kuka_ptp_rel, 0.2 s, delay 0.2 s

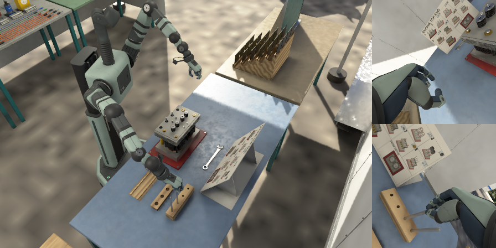R joints 122 33 -18 55 -24 -27 -20, 624 -506 193, 2 0 -100, 100 1 2, 0, tips 14 33 103, 19 42 104, 4 48 105, -8 34 52. L joints 162 26 14 119 17 -9 -29, 500 203 282, 0 0 -100, -96 29 0, 14, tips 14 -21 90, 14 -59 91, 5 -36 62, -8 -34 56. Torso joints 723. Base. Camera 907 -1173 1428, -22 64 -74, 95 31 -1

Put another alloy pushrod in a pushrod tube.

R: PTP_REL {A1 1.42, A2 -0.27, A3 -0.25, A4 -0.65, A5 0.12, A6 -1.87, A7 0.45}
L: GRIP(13.7)
